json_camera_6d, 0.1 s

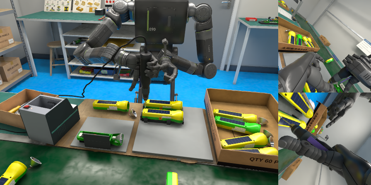R 57 -55 757, 40 56 -72, 91 -16 39, 20, tips 120 -1 27, 20 36 83, 5 31 82, -14 37 82, -27 34 82. L 101 -70 916, -60 51 -62, -80 -33 49, 55, tips 15 1 124, 15 -94 125, 6 -44 74, -10 -40 66, -21 -39 59. Camera 1322, 1 -87 -50
{"right": {"position": [0.057, -0.055, 0.757], "rotation": [-0.103, 0.812, 0.575, 0.909, -0.158, 0.386], "gripper": 0.020, "thumb": [0.120, -0.001, 0.027], "index": [0.020, 0.036, 0.083], "middle": [0.005, 0.031, 0.082], "ring": [-0.014, 0.037, 0.082], "little": [-0.027, 0.034, 0.082]}, "left": {"position": [0.101, -0.070, 0.916], "rotation": [-0.043, -0.794, -0.606, -0.802, -0.334, 0.495], "gripper": 0.055, "thumb": [0.015, 0.001, 0.124], "index": [0.015, -0.094, 0.125], "middle": [0.006, -0.044, 0.074], "ring": [-0.010, -0.040, 0.066], "little": [-0.021, -0.039, 0.059]}}

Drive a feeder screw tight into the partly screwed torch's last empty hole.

{"right": {"position": [0.057, -0.052, 0.757], "rotation": [-0.109, 0.806, 0.581, 0.909, -0.157, 0.387], "gripper": 0.019, "thumb": [0.120, -0.002, 0.028], "index": [0.020, 0.034, 0.076], "middle": [0.005, 0.030, 0.077], "ring": [-0.014, 0.038, 0.077], "little": [-0.027, 0.032, 0.077]}, "left": {"position": [0.101, -0.070, 0.916], "rotation": [-0.043, -0.795, -0.605, -0.802, -0.334, 0.495], "gripper": 0.055, "thumb": [0.015, 0.001, 0.124], "index": [0.015, -0.094, 0.125], "middle": [0.006, -0.044, 0.074], "ring": [-0.010, -0.040, 0.065], "little": [-0.021, -0.039, 0.059]}}
